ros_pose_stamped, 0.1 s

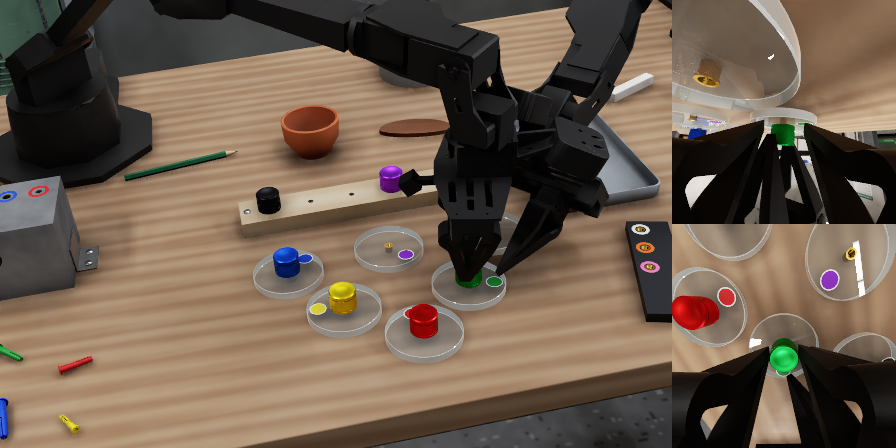R 471 -69 751, 0 0 -100, -96 27 0, 26. L 455 -47 742, 50 -65 -57, 80 61 0, 36. Camera 1090 -263 1258, -81 10 -57, 18 98 -9
right_pose: {position: {x: 0.4706, y: -0.0694, z: 0.7507}, orientation: {x: 0.606, y: -0.796, z: 0.001, w: 0.003}}
right_gripper: {position: 0.0262}
left_pose: {position: {x: 0.4549, y: -0.0474, z: 0.7423}, orientation: {x: 0.393, y: 0.794, z: -0.206, w: 0.415}}
left_gripper: {position: 0.0360}

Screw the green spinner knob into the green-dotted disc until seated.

right_pose: {position: {x: 0.4706, y: -0.0693, z: 0.7507}, orientation: {x: 0.446, y: -0.895, z: 0.001, w: 0.002}}
right_gripper: {position: 0.0188}
left_pose: {position: {x: 0.4549, y: -0.0476, z: 0.7423}, orientation: {x: 0.393, y: 0.795, z: -0.206, w: 0.414}}
